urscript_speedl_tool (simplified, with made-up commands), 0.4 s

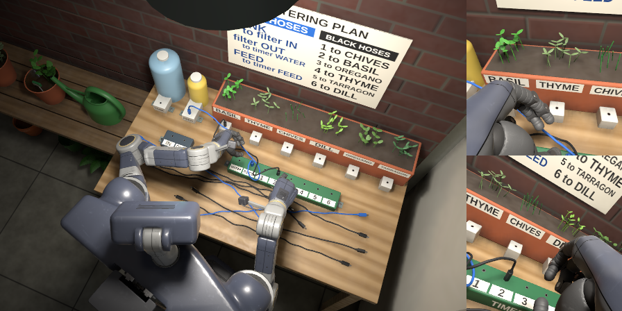R 129 1356 506, 1 94 34, 48 -31 82, 12, tips 17 28 106, 17 65 108, 6 43 74, -10 40 65, -21 39 59. L 2 1341 653, 58 82 0, 5 -4 -100, 28, tips 15 -25 124, 24 -68 125, 6 -68 125, -10 -40 66, -21 -39 60. Base. Camera 2372, -1 91 42, 100 2 0

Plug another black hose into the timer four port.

right: speedl(in_tool([-0.227, 0.001, -0.037, 0.22, -0.08, -0.13]), a=5)
right: rq_move(227)
right: set_thumb([0.000, 0.002, 0.002])
right: set_index([0.000, 0.007, 0.001])
right: set_middle([-0.001, 0.000, 0.003])
right: set_ring([0.000, 0.000, 0.004])
right: set_little([-0.001, -0.001, 0.003])
left: speedl(in_tool([0.114, 0.155, 0.100, -0.15, 0.34, 0.11]), a=5)
left: rq_move(180)
left: set_thumb([0.000, 0.000, 0.000])
left: set_index([0.000, 0.000, 0.000])
left: set_middle([0.000, 0.000, 0.000])
left: set_ring([0.000, 0.000, 0.000])
left: set_little([0.000, 0.000, 0.000])
set_base([0.000, 0.000, 0.000])
